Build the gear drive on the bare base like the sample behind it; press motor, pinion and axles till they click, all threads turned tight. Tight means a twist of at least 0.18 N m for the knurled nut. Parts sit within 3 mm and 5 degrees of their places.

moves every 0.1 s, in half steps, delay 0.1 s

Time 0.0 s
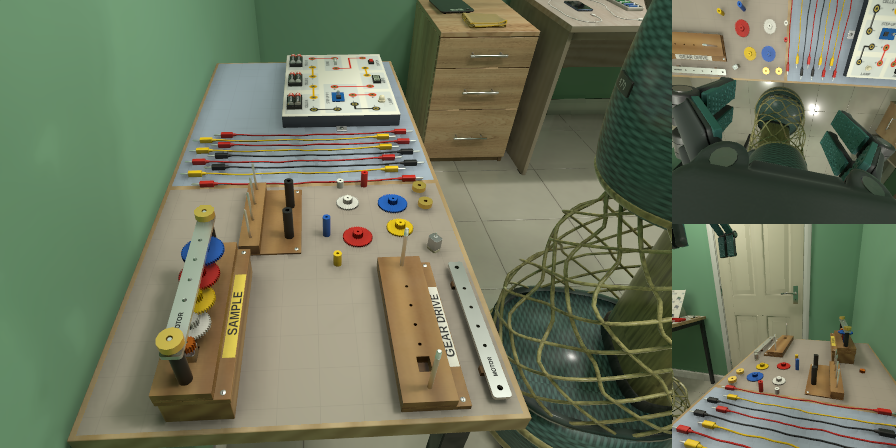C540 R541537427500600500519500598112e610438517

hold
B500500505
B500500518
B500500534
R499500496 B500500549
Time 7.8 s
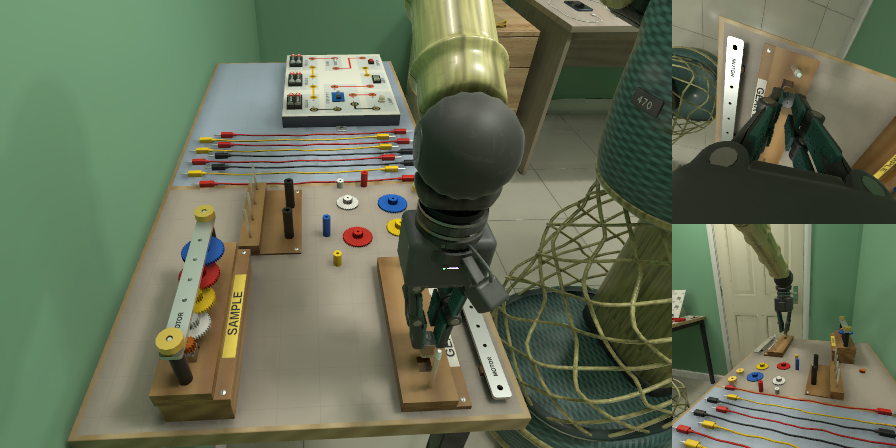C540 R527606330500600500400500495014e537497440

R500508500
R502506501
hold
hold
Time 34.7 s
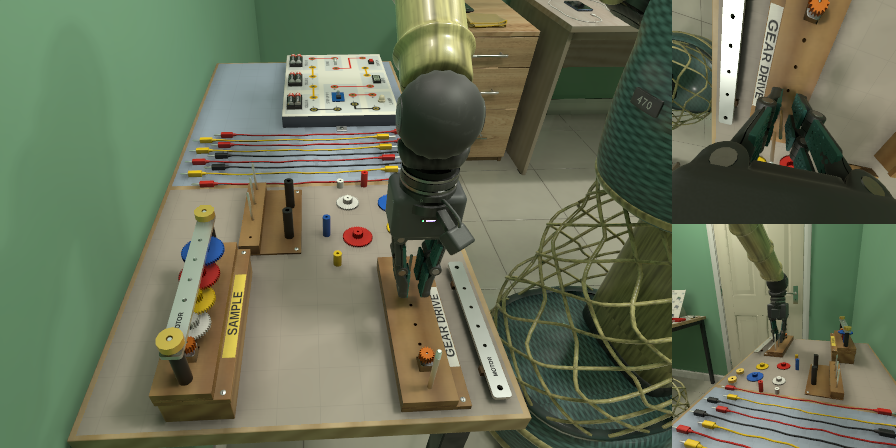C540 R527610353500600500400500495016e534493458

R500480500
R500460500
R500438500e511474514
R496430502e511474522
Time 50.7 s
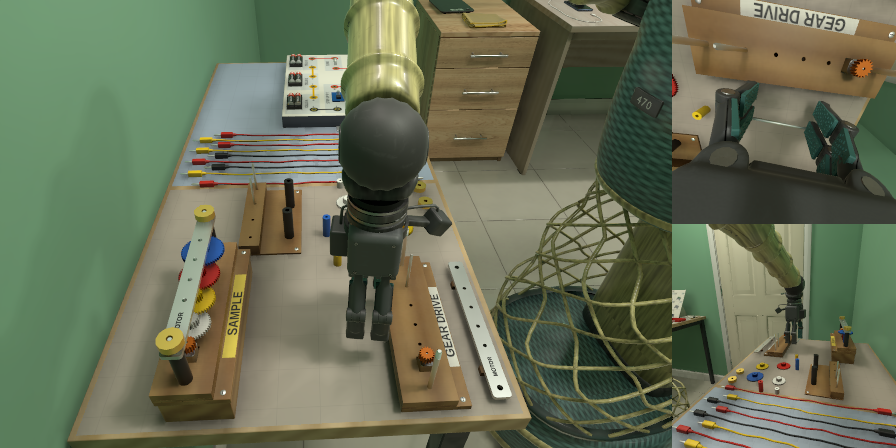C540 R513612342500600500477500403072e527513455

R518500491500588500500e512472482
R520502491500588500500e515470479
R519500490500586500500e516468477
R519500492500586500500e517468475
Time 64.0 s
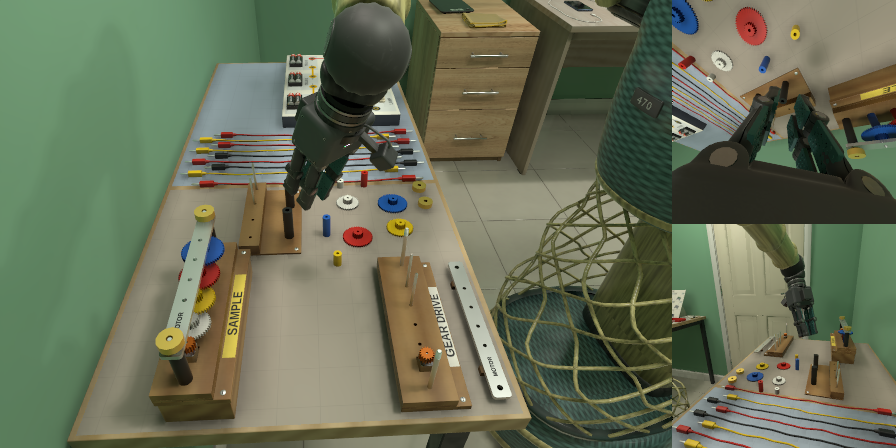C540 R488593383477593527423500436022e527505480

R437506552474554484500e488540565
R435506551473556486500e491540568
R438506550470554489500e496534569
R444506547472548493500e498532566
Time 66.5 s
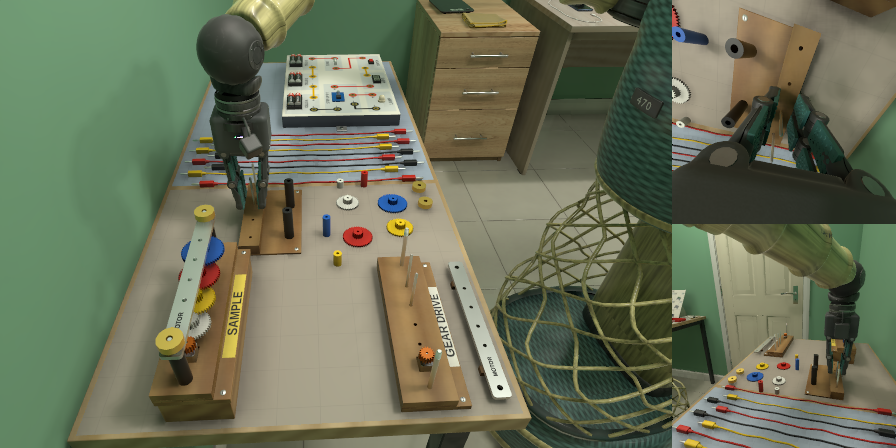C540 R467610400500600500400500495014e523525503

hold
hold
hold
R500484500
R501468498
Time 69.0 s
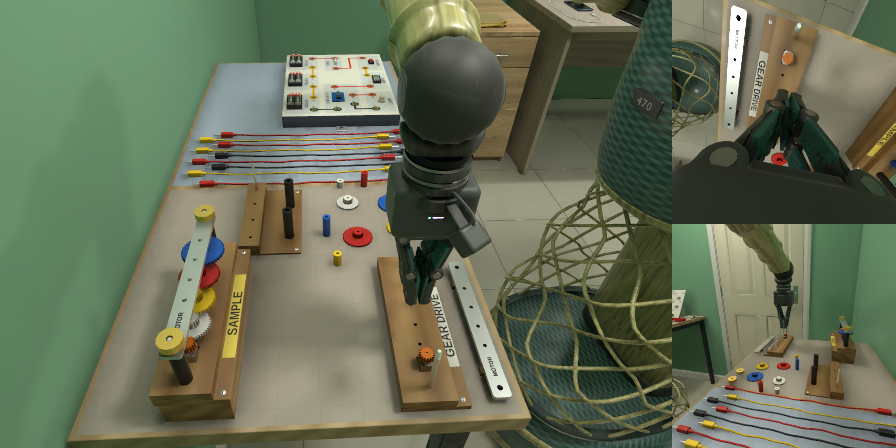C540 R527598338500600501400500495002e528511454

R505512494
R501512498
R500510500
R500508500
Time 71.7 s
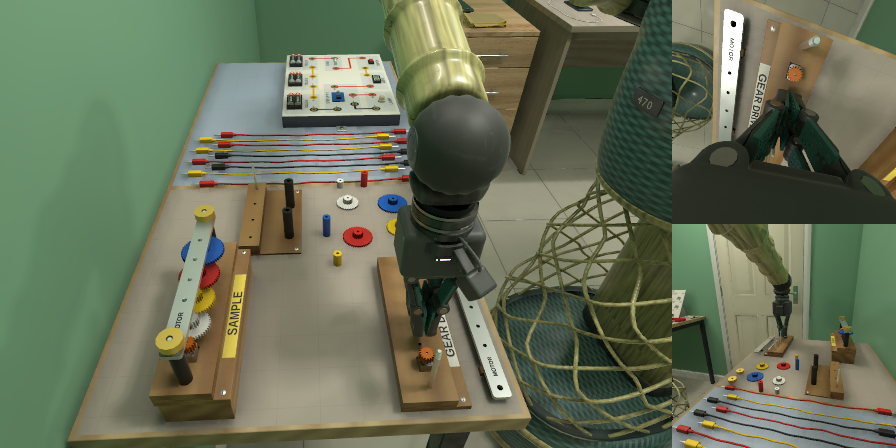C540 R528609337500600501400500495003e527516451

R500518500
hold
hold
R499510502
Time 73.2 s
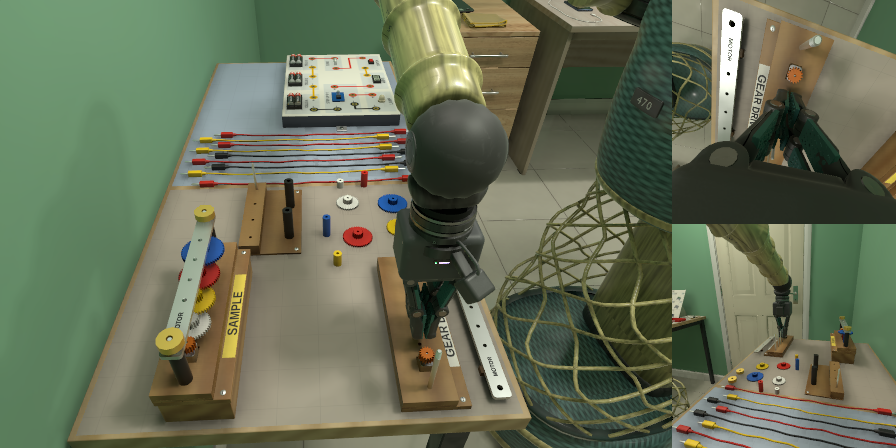C540 R528610336500600500400500495003e526517452

hold
hold
R502494501
R502478501
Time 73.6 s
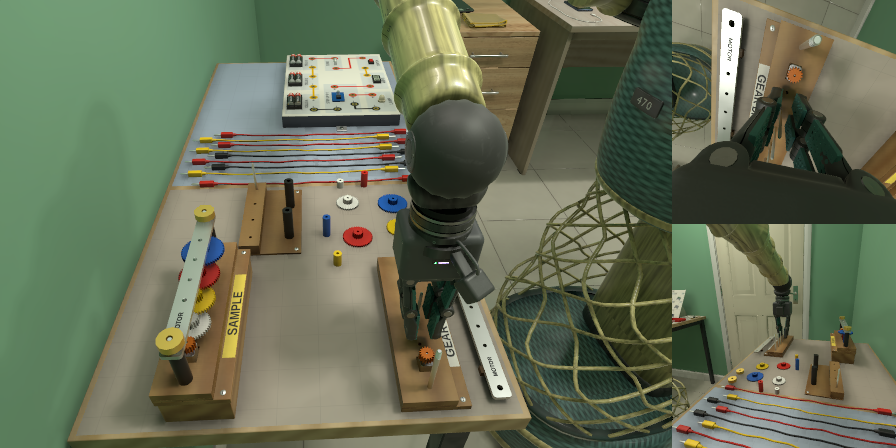C540 R528609337500600500400500495016e526516452

R500460500499500502500
R500446500e505474509
R495442506e504476514
R484450520e501480527
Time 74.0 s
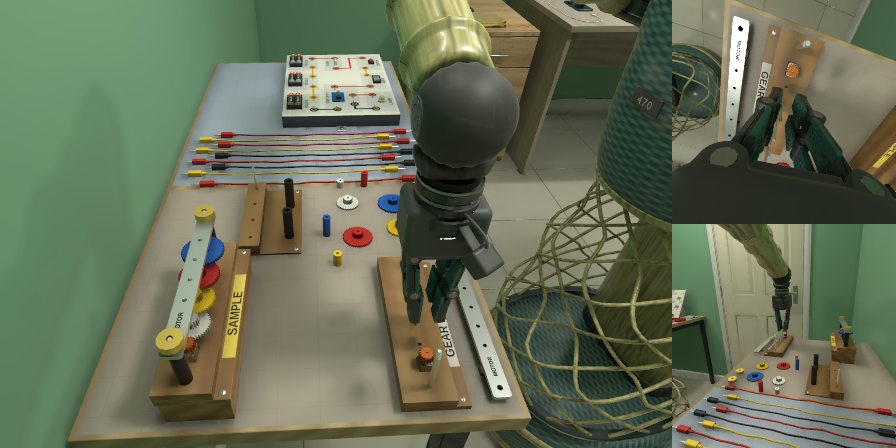C540 R527598337499600500400499495016e528511454

R468464539500500500506e497486542
R451476560e493490559
R439484574e491496571
R436488579e493500575
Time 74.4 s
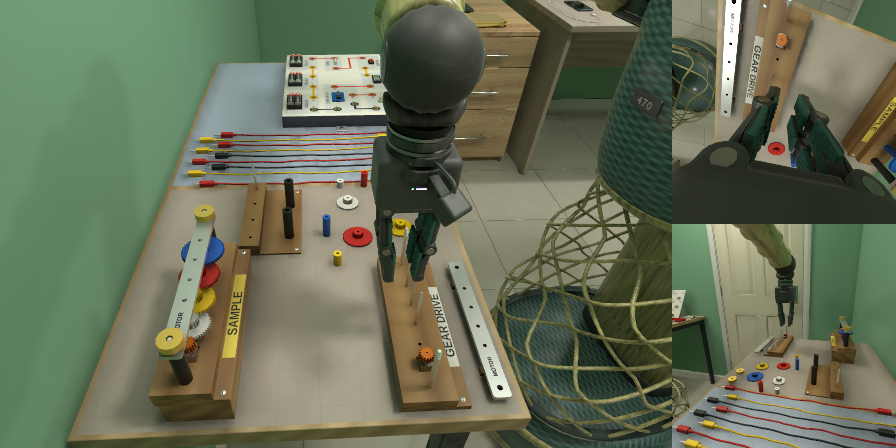C540 R517592349499600499400499495022e526509467

R434492578e495502573
R433494579e496504571
R434494581e498504568
R434496581e501506565
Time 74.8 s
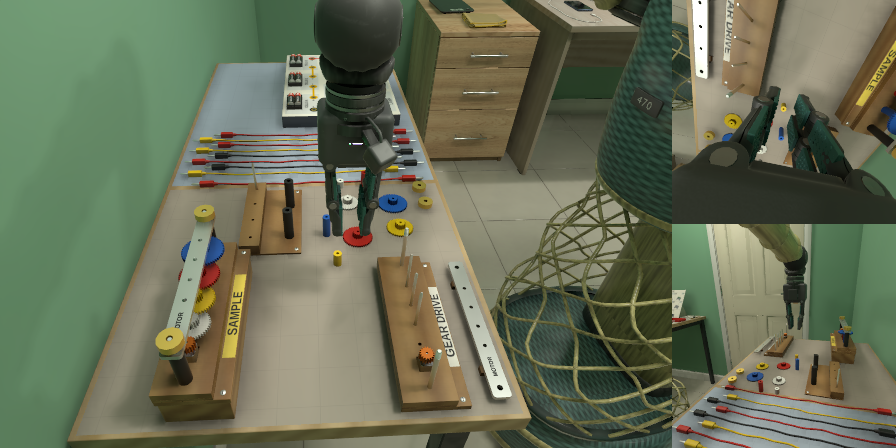C540 R502591367500600499400500495022e525509484

R433494579e501508562
R434496578e502510561
R435498579e504508558
R435500579e505510553
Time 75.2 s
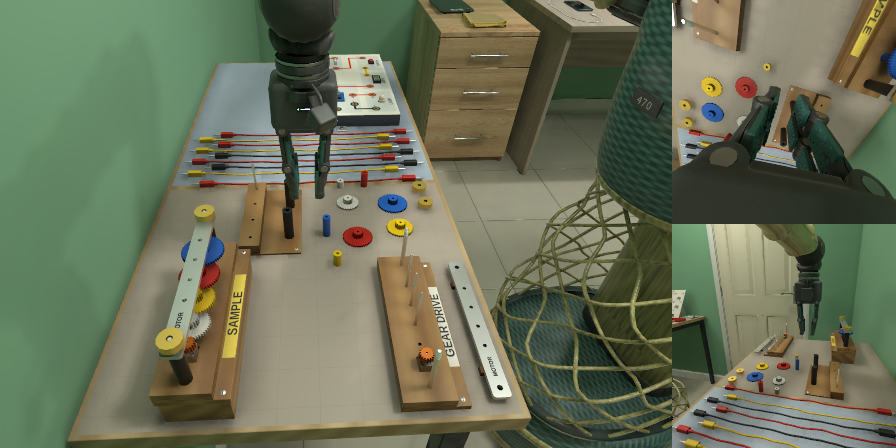C540 R488590385500600499400500494022e526511498

R433500579e505510551
R435504579e505512548
R438508576e504514542
R444514568e504518537
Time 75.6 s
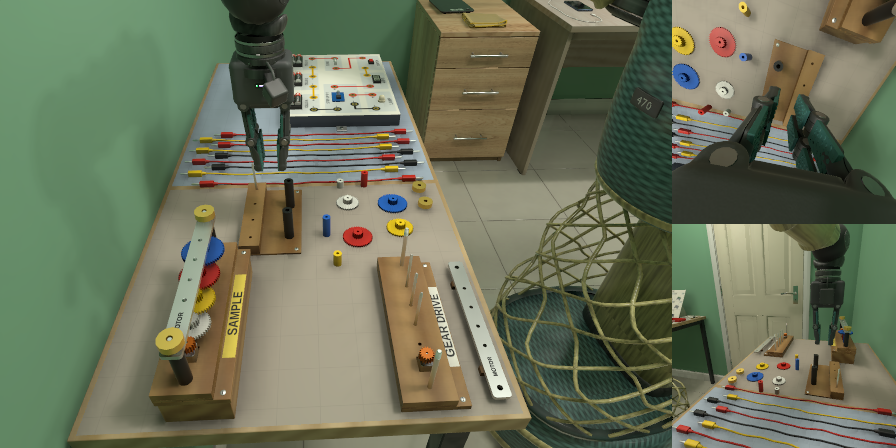C540 R473591402500600499400500494022e527514509

R453528555e501520527
R472548531e496526512
R489562514e492530501
R496562505e493528499
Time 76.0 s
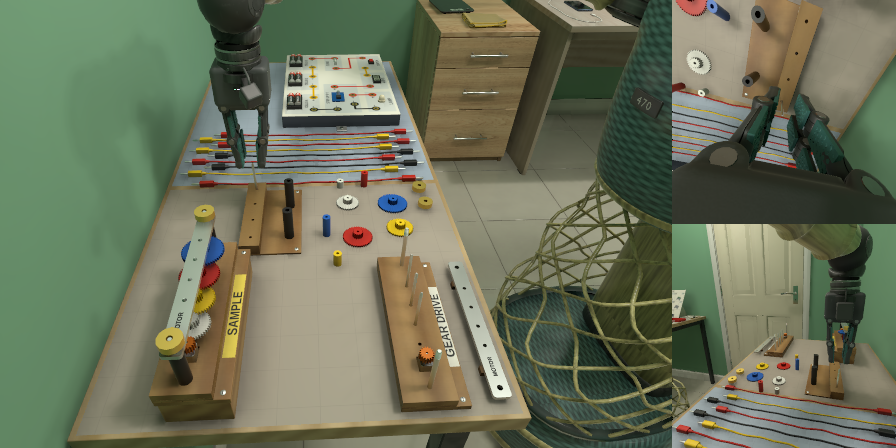C540 R466601410500600500400500494022e527520512

R500554500e493526496
R501536498
R501522498
R500510500
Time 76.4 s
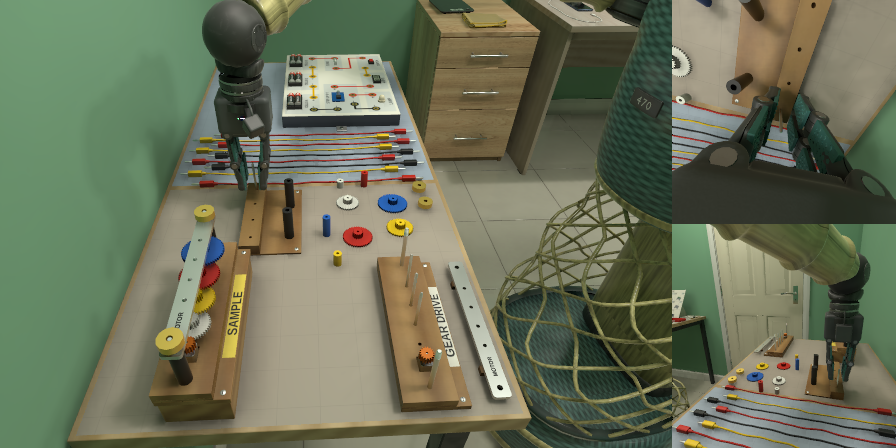C540 R466609410500600500400500495022e526524512

hold
hold
R501498498500500500478
hold
hold
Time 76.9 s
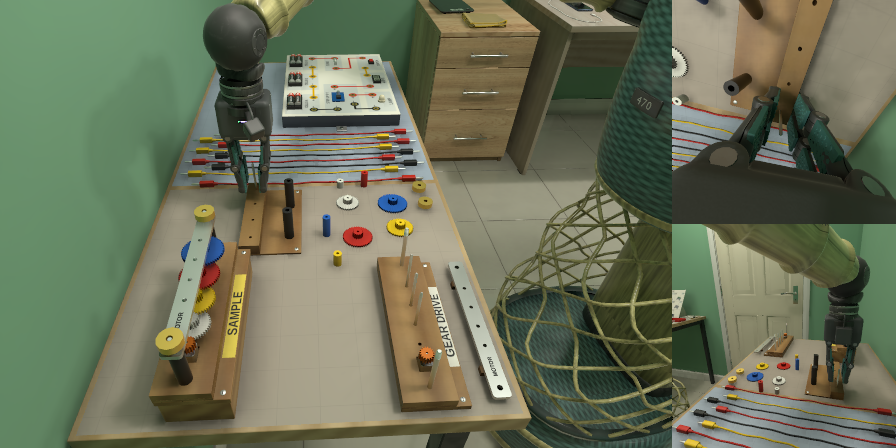C540 R466610410500600499400500495010e526524512

R500500500
hold
hold
R500486500
R501468498
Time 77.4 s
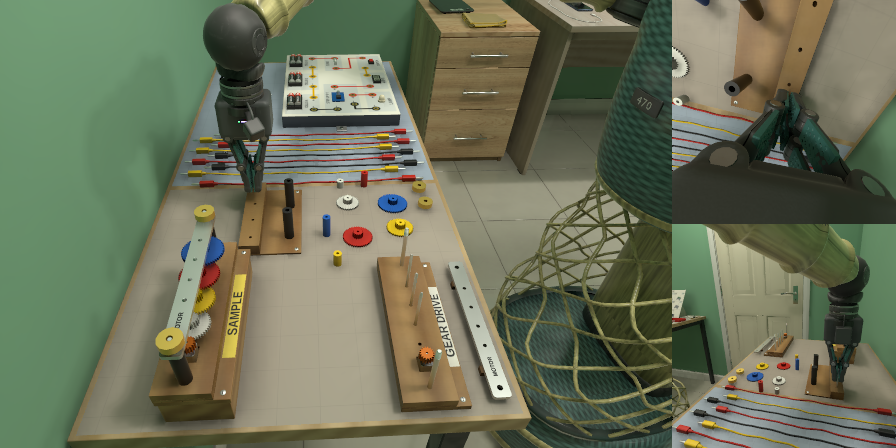C540 R466610410500600500400500495002e526524512

R504440495e506476502
R510424488e507468498
R528428466e505462484
R545442441e501466467
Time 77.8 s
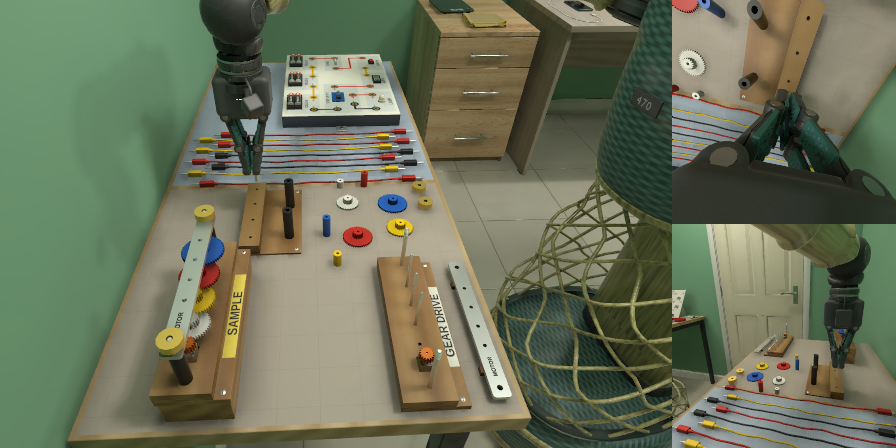C540 R468596408499600499400499495002e527517511

R556458425e497472453
R561470416e496476448
R564478415e496480445
R565482414e496482442
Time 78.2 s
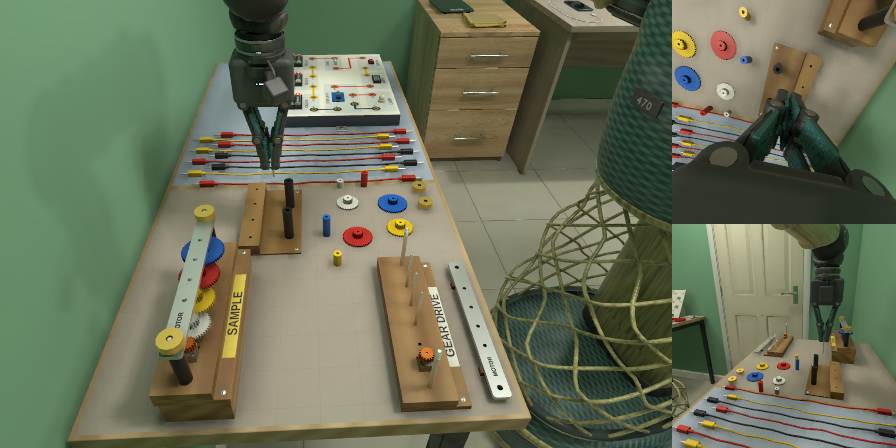C540 R480588392499600500400499495002e527511500

R565486414e497484438
R565488414e498486436
R565490414e499488432
R565490414e501486429
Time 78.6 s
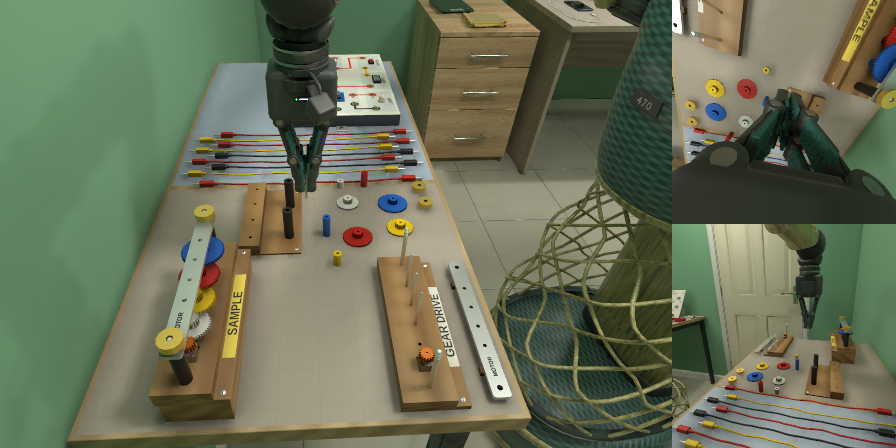C540 R495585373499600500400499495002e526507486

R565494414e503490427
R565494414e504492426
R565496414e506494423
R567500415e509496422
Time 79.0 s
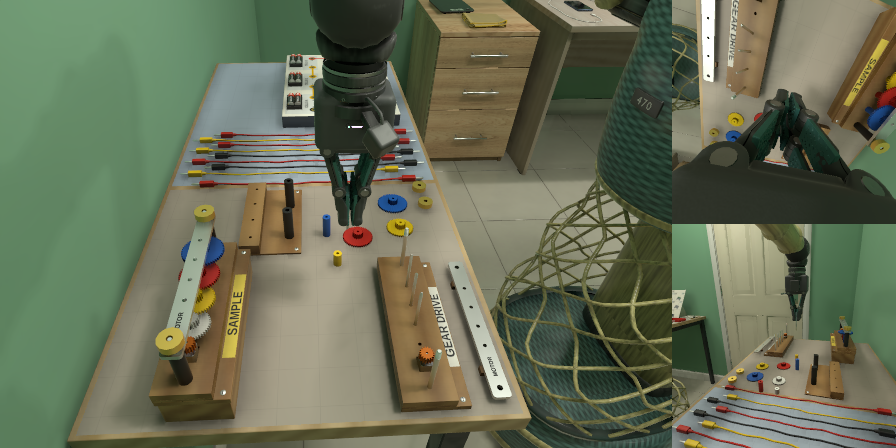C540 R509583354500600500400500495002e527505469

R567504415e510500421
R563510417e512502419
R554526428e510510428
R544542443e507518441
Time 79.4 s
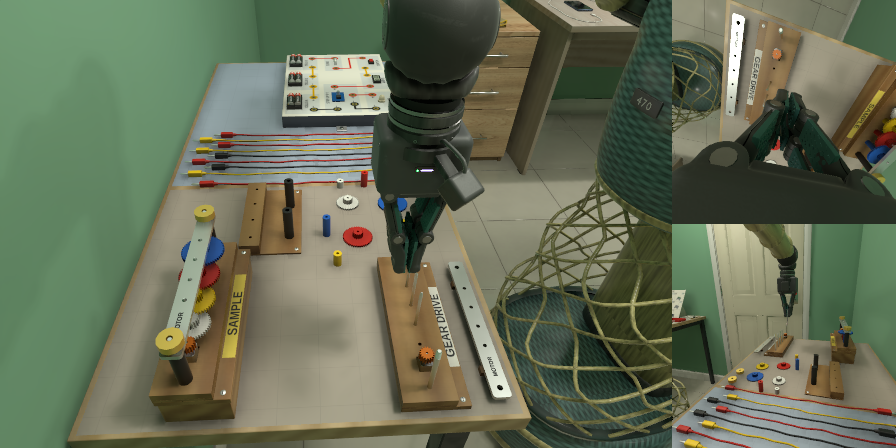C540 R523585335500600500400500495002e530506452

R525554466e500526462
R511558486e495530481
R503546497e494526492
R500528500
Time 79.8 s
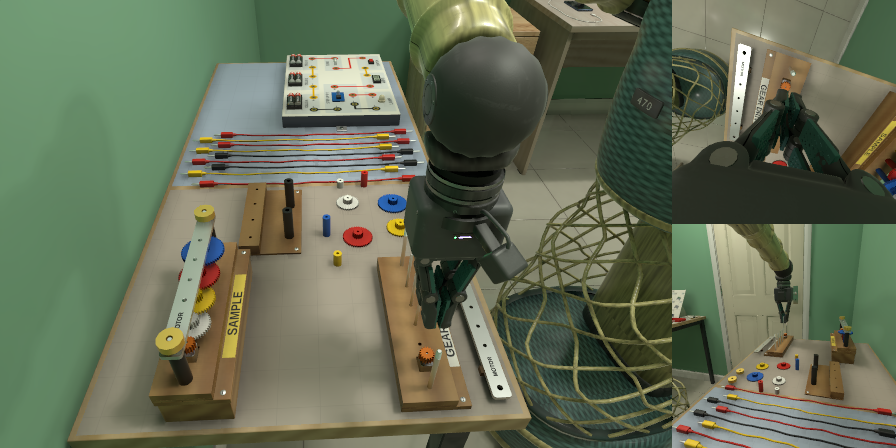C540 R528597329500600500400500495002e530511446

R502516501
R502514501
R500510500
R498508499
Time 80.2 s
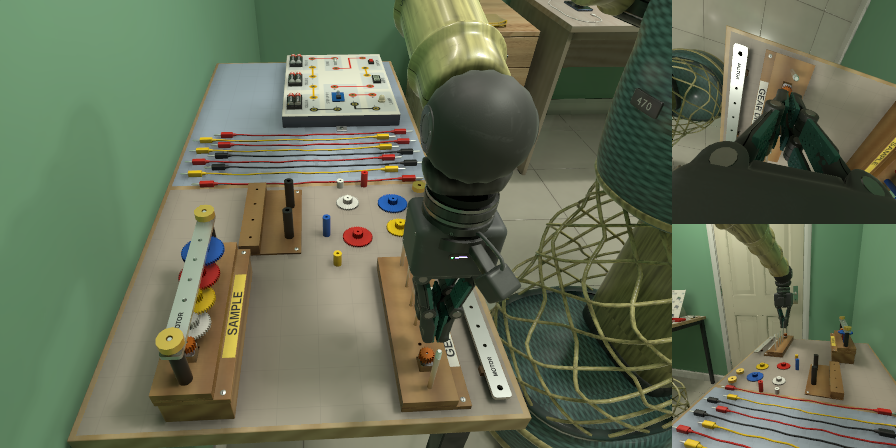C540 R528601329500600500400500495002e529513446

R500504500
hold
R500500500
hold
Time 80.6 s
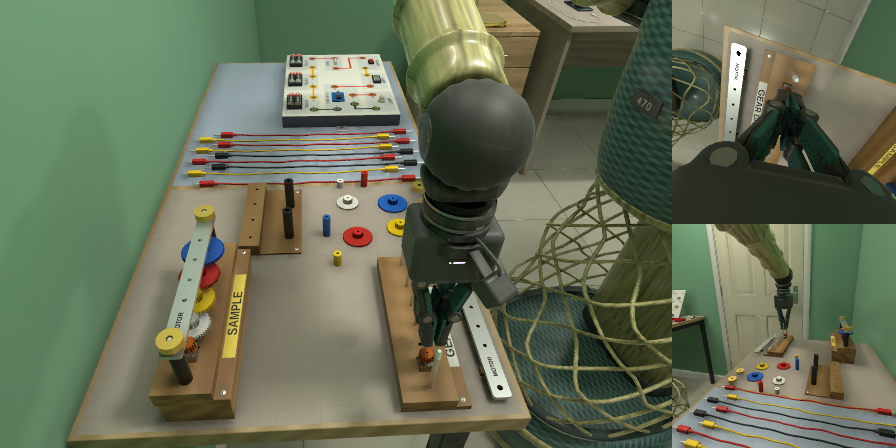C540 R528602329500600500400500495002e529513446

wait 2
R500506500501502498500
R500512500
R502514501
R502512501
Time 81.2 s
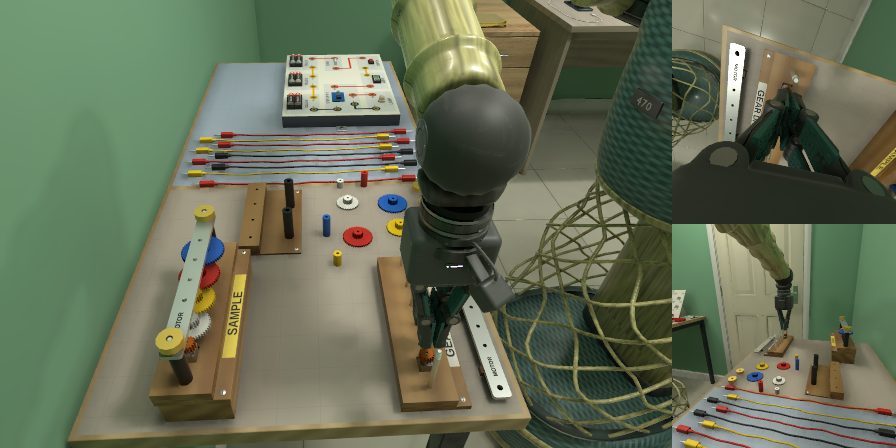C540 R528604329500600500400500495002e529514445

R500508500e497508500
R500506500e497508500
R500506500e497508500
R500506500
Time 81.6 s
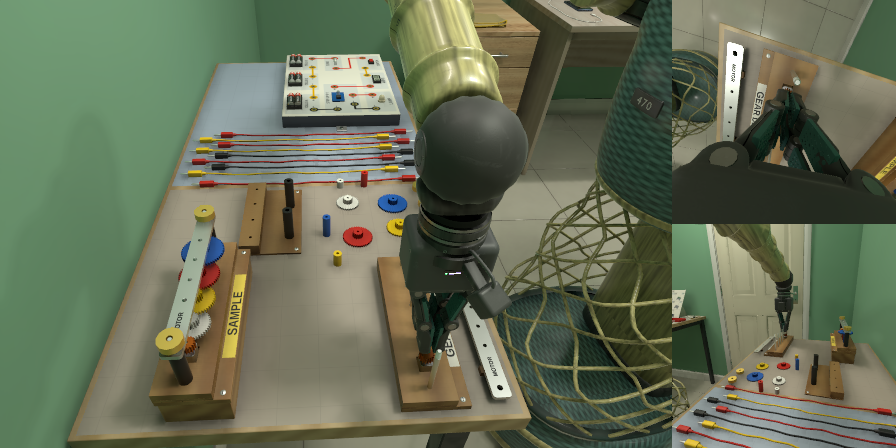C540 R528606329500600500400500495002e528516445

R500504500
hold
hold
hold
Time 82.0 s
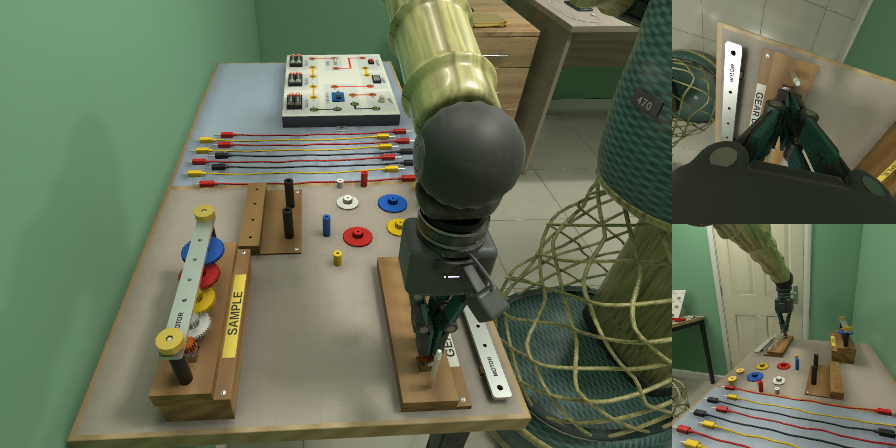C540 R528606329500600500400500495002e528516445

R500504500
R500510500
R500514500
R500514500
R502518501
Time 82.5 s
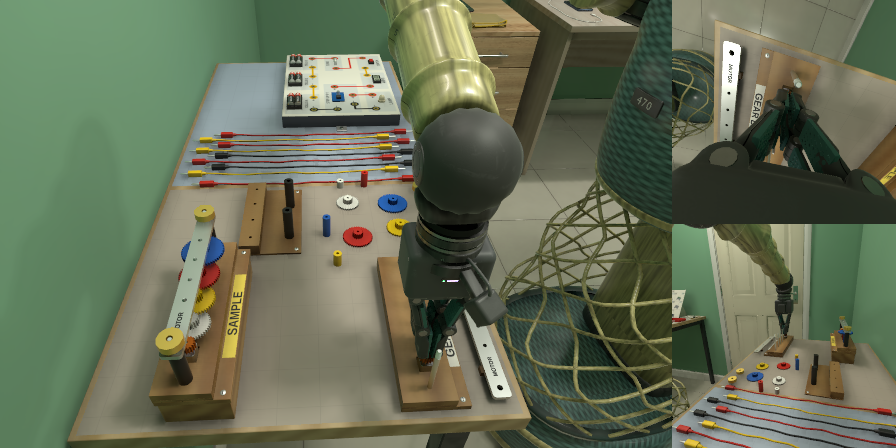C540 R528608329500600500400500495002e528517444

R500522500
hold
R502518501
hold
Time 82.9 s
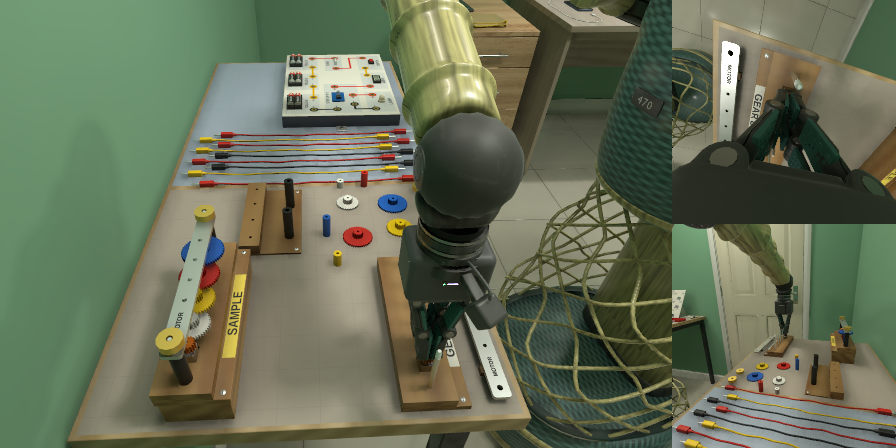C540 R528609329500600501400500495002e528517444

hold
R500510500
R500504500
R502500501
R502496501
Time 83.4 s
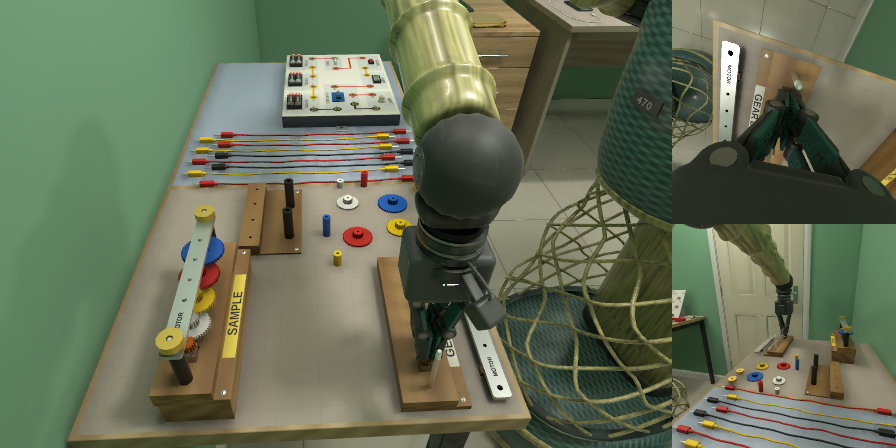C540 R528609329500600501400500495002e529516444

R502494501
hold
hold
R502498501
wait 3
R500500500
hold
hold
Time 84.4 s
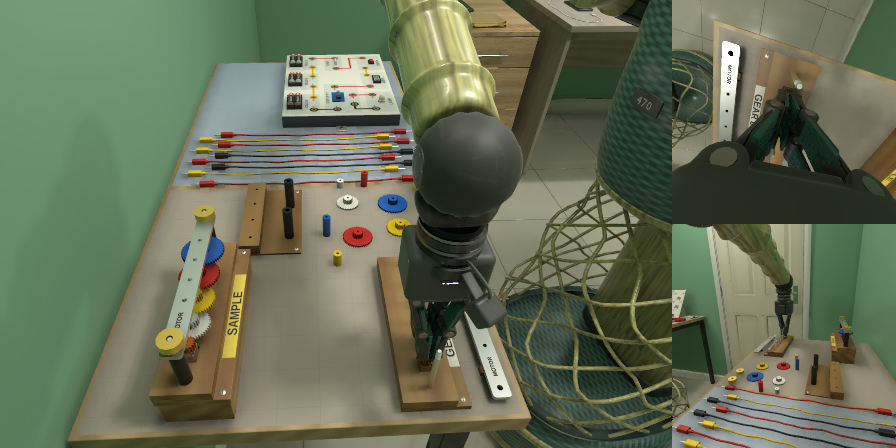C540 R528609329500600500400500495002e529516444

hold
R502500501500500500510
hold
hold
hold
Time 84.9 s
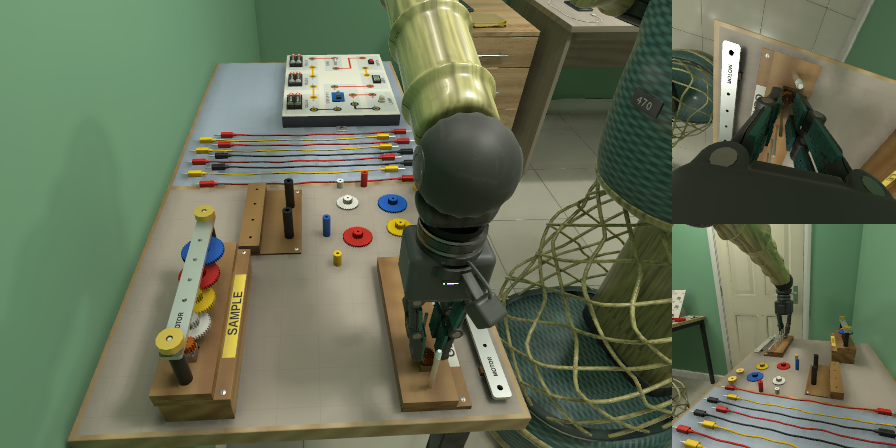C540 R528609329500600500400500495016e528516444

R500496500
R500482500
R500464500
R500442500e505474509
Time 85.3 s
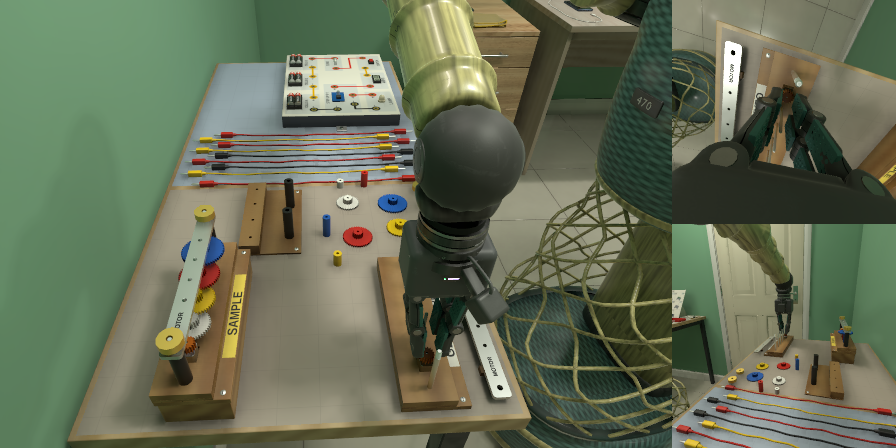C540 R528605329500600500400500495016e529514445

R499430507e506468515
R493434531e502464535
R486448555500500500509e496468559
R480468579e491478581
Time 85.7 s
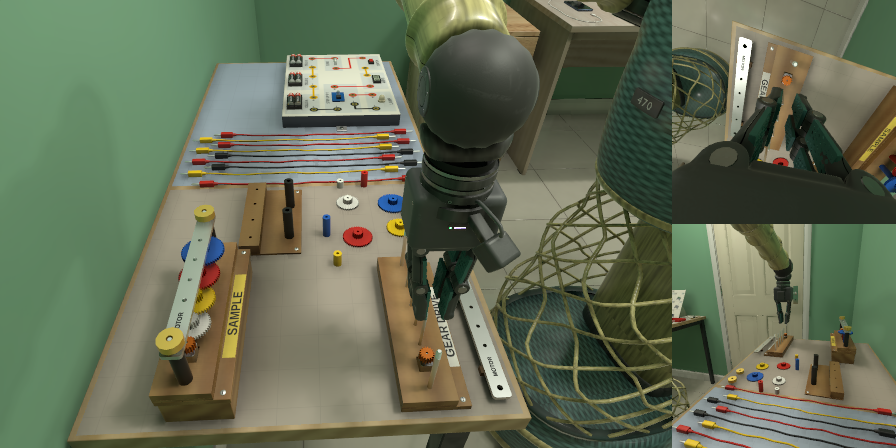C540 R527591335500600500400500496017e529506453

R477484592e491484590
R474496598e491492593
R476504599e493498595
R475512601e495502594
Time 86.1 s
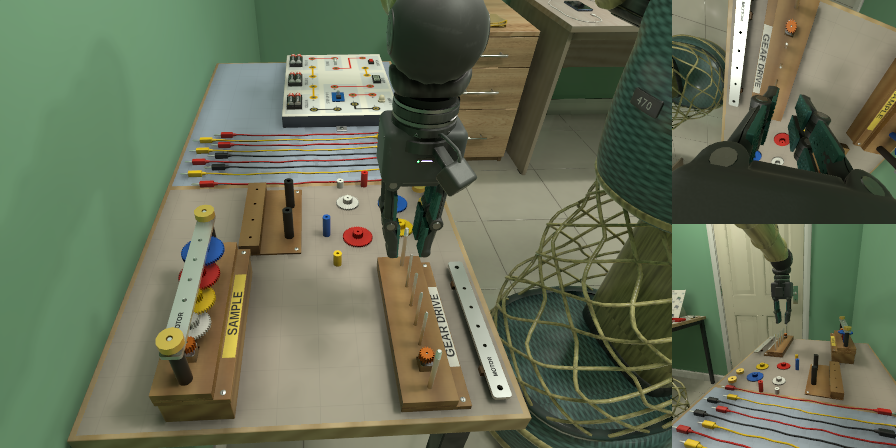C540 R521590356500600500400500495025e527504474

R473516599e498504591
R476518596e500508588
R476520596e505508589
R476522596e508512589
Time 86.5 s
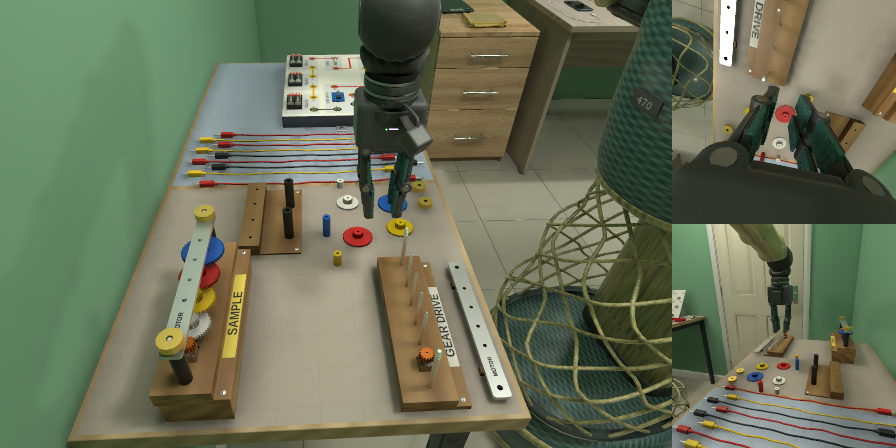C540 R516594378500600500400500495025e528506495

R476522596e510512586
R477526595e511516584
R477526595e514518584
R476528596e518518582
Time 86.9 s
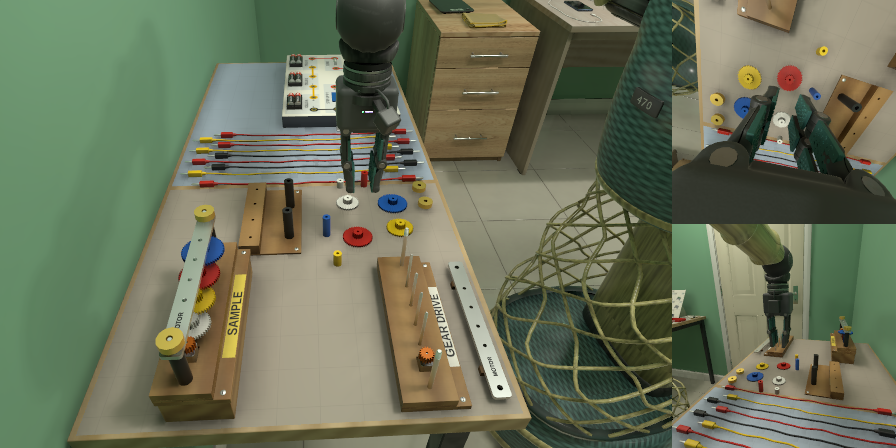C540 R510599400500600500400500495025e530509514

R477530595e521520582
R478530590e522522577
R479530586e523520570
R481524570502500501500e520516555
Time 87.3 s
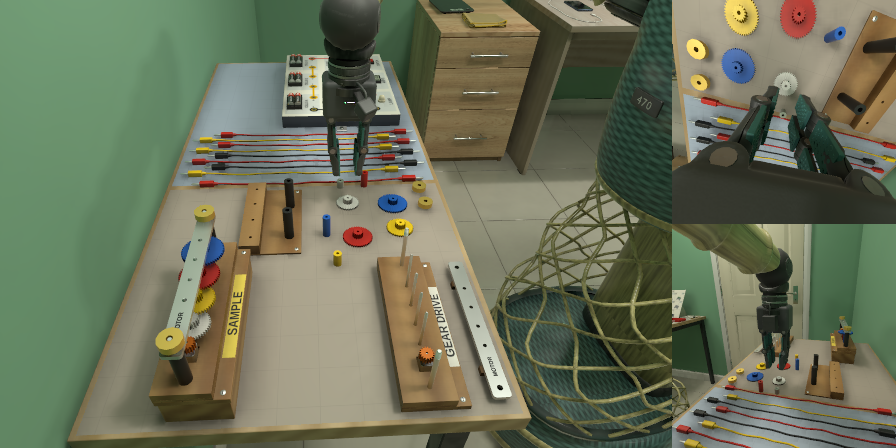C540 R505606420501600500400501495025e535514532

R485520553e516514541
R491516534
R495510519
R499506507
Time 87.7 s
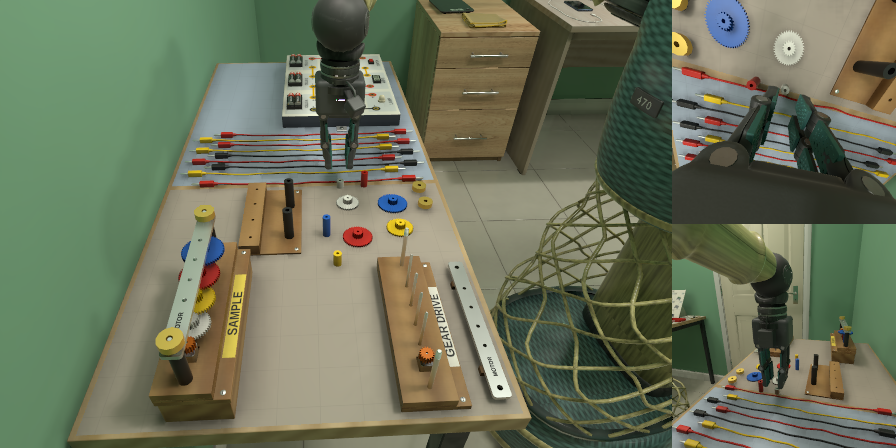C540 R503609429500600500400500495025e538516539

R502504501
hold
hold
hold
R503510497
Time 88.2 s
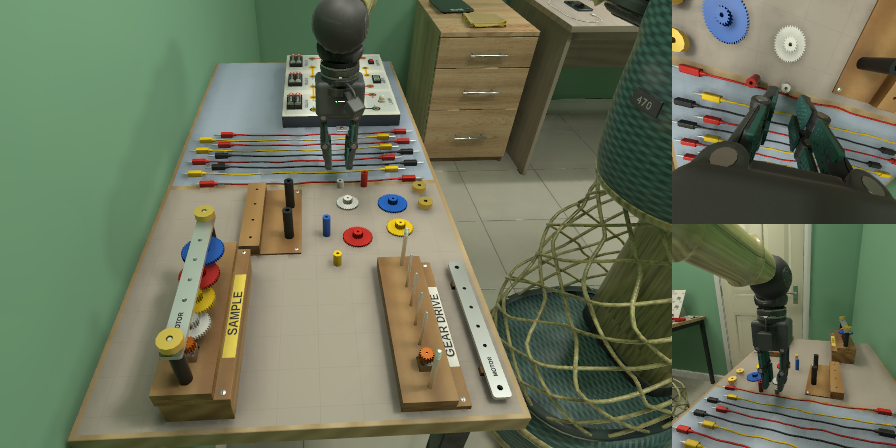C540 R503610429500600500400500495025e538516539

R505522494
R504532493
R502536494e491522495
R503530497
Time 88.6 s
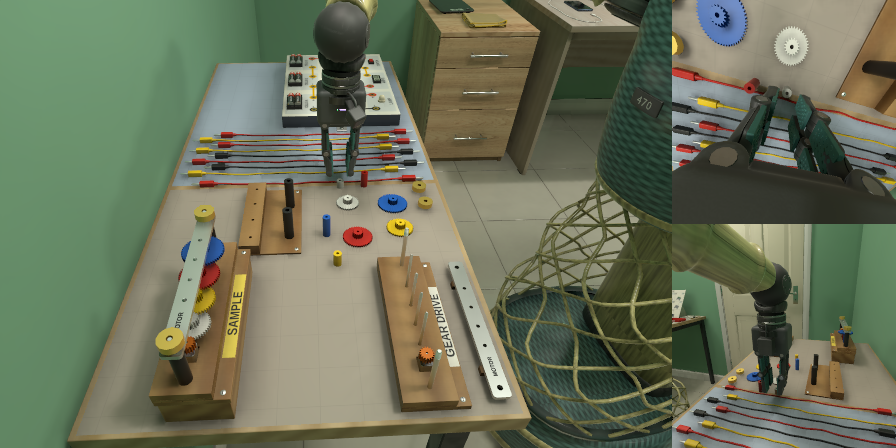C540 R503615428500600500400500495025e536519537

R500520500
R500508500
R501504498
R501502498500500500475
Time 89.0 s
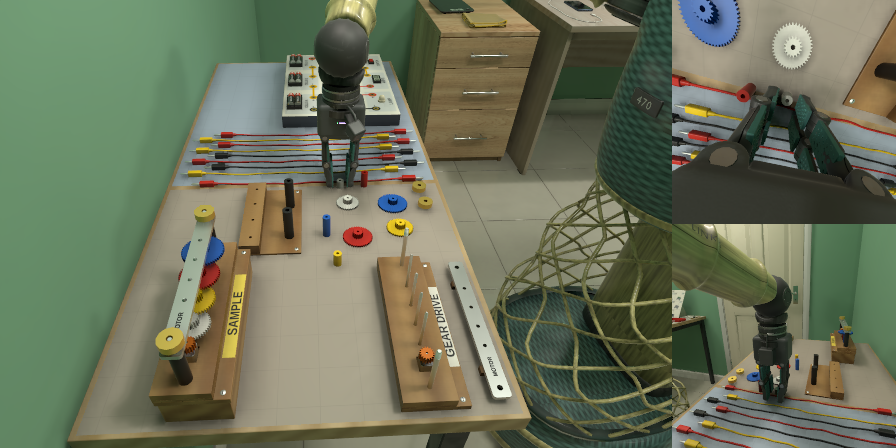C540 R504619428500600500400500495025e536521537

R502500501
hold
hold
hold
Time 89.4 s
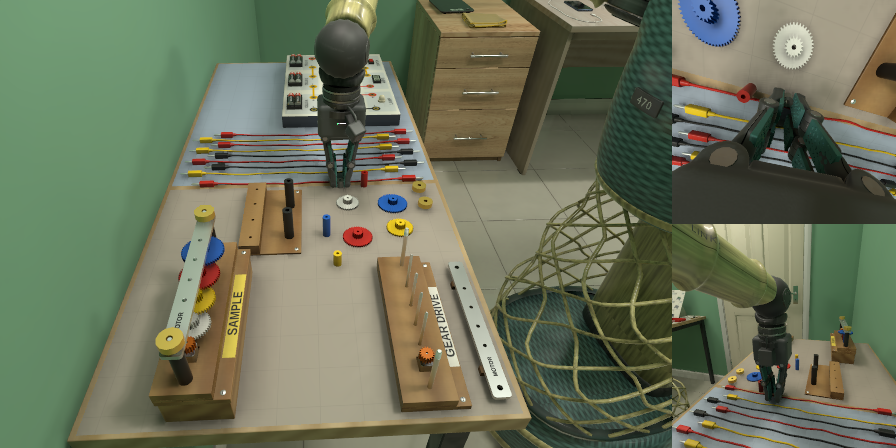C540 R504619428500600500400500495012e536521537

hold
R500486497
R502470491
R508450471e498476483
R513436449e493472468
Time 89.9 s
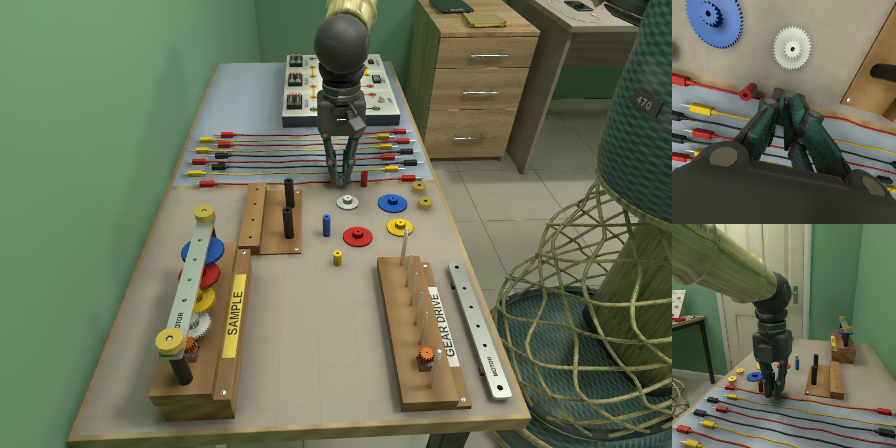C540 R504615427500600500400500495012e536517535

R520438428e486468447
R524448414e480470430
R525460407e478474420
R526466402e479476415
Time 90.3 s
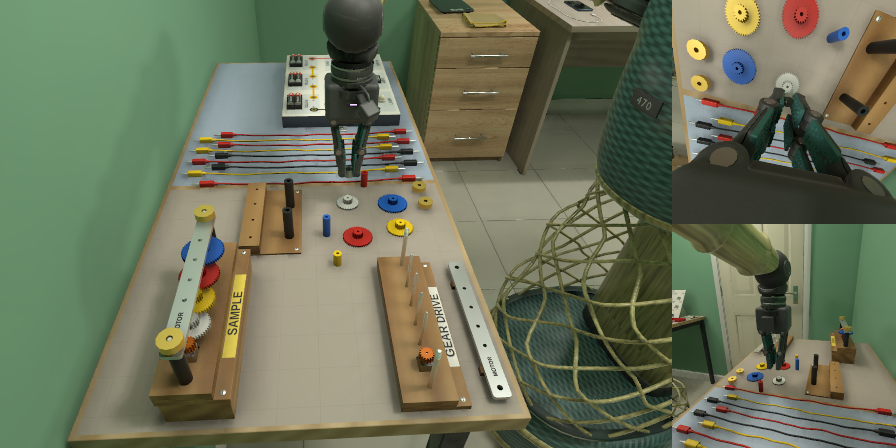C540 R508602410500600501400500495012e532511521

R526472402e481480415
R527476401e482486411
R525480399e485488411
R527484398e488490407
